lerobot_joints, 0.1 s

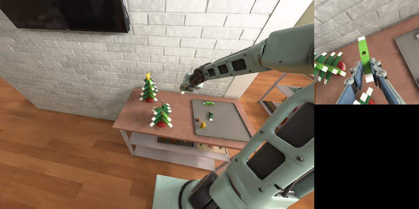R joints 45 20 55 117 139 -13 45, 610 52 255, 63 15 -76, -3 -98 -22, 20. Torso joints 308. Base. Camera 0 147 687, 70 11 -71, 15 -99 0
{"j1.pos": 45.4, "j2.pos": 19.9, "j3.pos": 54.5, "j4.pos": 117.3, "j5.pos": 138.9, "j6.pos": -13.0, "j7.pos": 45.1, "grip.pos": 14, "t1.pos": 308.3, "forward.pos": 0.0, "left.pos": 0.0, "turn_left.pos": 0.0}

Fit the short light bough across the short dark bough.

{"j1.pos": 60.1, "j2.pos": 24.2, "j3.pos": 71.8, "j4.pos": 118.3, "j5.pos": 142.4, "j6.pos": -17.0, "j7.pos": 30.9, "grip.pos": 0, "t1.pos": 308.3, "forward.pos": -0.1, "left.pos": 0.2, "turn_left.pos": 0.0}
